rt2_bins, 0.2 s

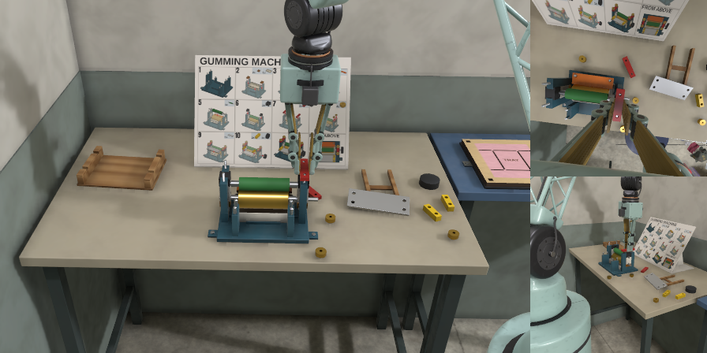R 396 -547 976, 0 0 -100, -100 0 0, 19. Base. Camera 468 509 1627, 1 -84 -55, -100 -2 1

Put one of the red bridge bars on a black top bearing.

0 128 128 124 128 128 128 240 128 128 128
